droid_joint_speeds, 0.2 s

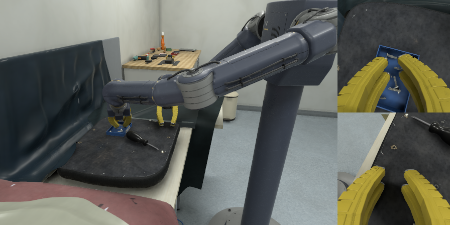R joints 36 29 -53 101 -121 71 -65, 521 3 95, 1 77 -64, 100 1 2, 30. L joints 69 17 -85 58 -96 64 -69, 735 3 105, 8 -57 -82, -99 -14 0, 15. Camera 548 957 563, -3 -92 -39, -100 3 1

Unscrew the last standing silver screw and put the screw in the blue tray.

[0.00, 0.00, 0.00, 0.00, 0.00, 0.00, 0.00, 0.73, 0.01, 0.01, 0.00, 0.02, 0.00, 0.00, 0.02, 0.87]
